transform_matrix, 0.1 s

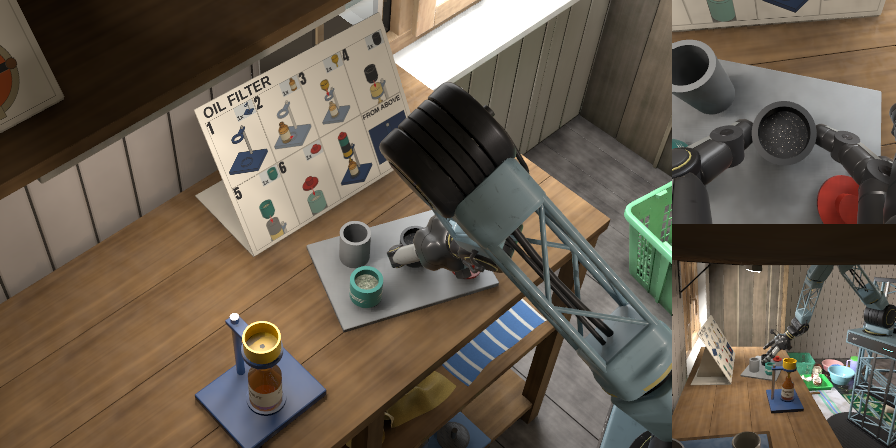R 567 -367 59, 53 -39 -76, -59 -81 0, 52, tips 0 -39 176, 30 105 171, 0 36 178, -30 105 171. Camera 249 719 1480, 26 -58 -77, -91 -42 1
matrix: 0.614 -0.589 0.526 0.567 -0.445 -0.808 -0.385 -0.367 0.652 0.002 -0.758 0.059; gripper: 0.052; thumb: 0.000 -0.039 0.176; index: 0.030 0.105 0.171; middle: 0.000 0.036 0.178; ring: -0.030 0.105 0.171

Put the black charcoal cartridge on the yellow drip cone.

matrix: 0.613 -0.589 0.526 0.567 -0.445 -0.808 -0.386 -0.367 0.652 0.002 -0.758 0.071; gripper: 0.037; thumb: 0.000 -0.028 0.174; index: 0.030 0.099 0.175; middle: 0.000 0.020 0.175; ring: -0.030 0.099 0.175
